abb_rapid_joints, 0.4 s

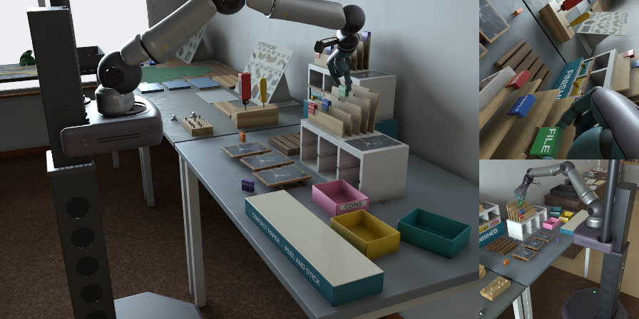R joints 23 57 21 48 20 69 -116, 724 -53 284, 33 -6 -94, 0 100 -7, 20, tips 15 22 124, 15 71 125, 7 45 62, -10 43 56, -22 41 51. Torso joints 716. Base. Camera -104 -1332 630, 33 87 -36, 93 -36 -3
MoveAbsJ [22.6,56.8,21.1,48.5,20.2,68.6,-115.6], vmax, fine, tool0;
g_MoveTo 20.4;
Set_thumb [15.3,22.4,124.1];
Set_index [14.9,70.8,125.1];
Set_middle [6.8,44.8,62.5];
Set_ring [-9.9,43.0,55.8];
Set_little [-21.7,41.5,50.6];
Set_torso [716.3];
Set_base [0.0,0.0,0.0];

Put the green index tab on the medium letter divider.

MoveAbsJ [22.0,57.2,20.6,48.4,19.4,68.4,-115.6], vmax, fine, tool0;
g_MoveTo 5.0;
Set_thumb [15.1,30.3,122.8];
Set_index [15.8,62.8,123.4];
Set_middle [6.8,44.3,63.2];
Set_ring [-10.0,43.2,55.6];
Set_little [-21.4,41.5,50.6];
Set_base [0.0,0.1,0.0];
